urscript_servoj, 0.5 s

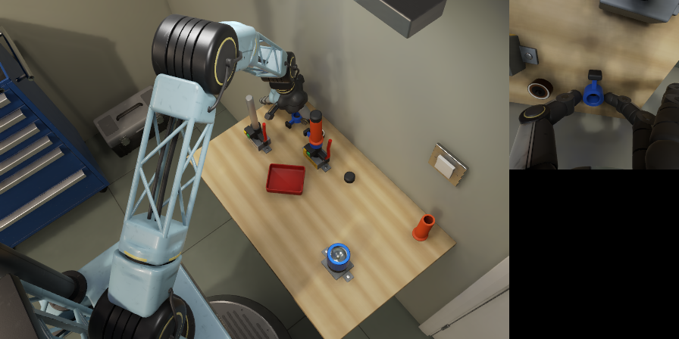R joints -30 50 0 95 -11 25 -59, 726 366 878, 19 3 -98, -14 99 0, 40, tips 0 -35 175, 30 122 159, 0 28 176, -30 123 159. Torso joints 574. Camera 238 -302 2019, 20 45 -87, 79 -60 -13
servoj([-0.5234, 0.8701, 0.0074, 1.6612, -0.1859, 0.4338, -1.0212])
rq_move(189)
set_thumb([0.000, -0.035, 0.175])
set_index([0.030, 0.122, 0.159])
set_middle([0.000, 0.028, 0.176])
set_ring([-0.030, 0.123, 0.159])
set_torso([0.574])

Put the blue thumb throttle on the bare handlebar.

servoj([-0.5233, 0.8718, 0.0074, 1.6600, -0.1861, 0.4329, -1.0210])
rq_move(188)
set_thumb([0.000, -0.032, 0.175])
set_index([0.030, 0.124, 0.157])
set_middle([0.000, 0.030, 0.178])
set_ring([-0.030, 0.125, 0.157])
